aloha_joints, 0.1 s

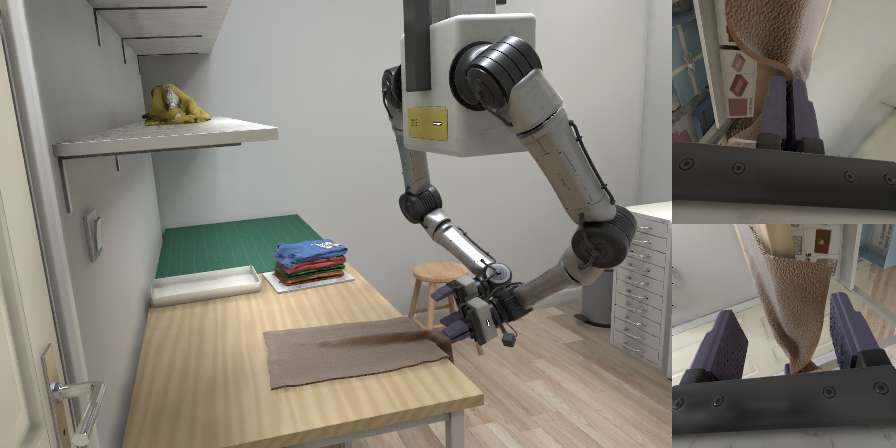R joints -13 24 -102 80 -83 -99 35, 8 -113 21, 95 0 -32, -32 0 -95, 70. L joints -34 10 -58 76 -115 -67 33, 55 33 17, 95 -1 -31, 31 0 95, 3. Torso joints 527. Base. Camera 608 1152 576, -24 -95 -22, -96 26 -6
[-0.599, 0.176, -1.019, 1.327, -2.000, -1.173, 0.582, 0.03, -0.228, 0.419, -1.780, 1.402, -1.448, -1.723, 0.609, 0.74, 0.527, 0.000, 0.000, 0.000]

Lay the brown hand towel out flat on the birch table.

[-0.601, 0.176, -1.019, 1.326, -2.001, -1.175, 0.583, 0.19, -0.228, 0.419, -1.780, 1.402, -1.448, -1.723, 0.609, 0.74, 0.527, 0.000, 0.000, 0.000]
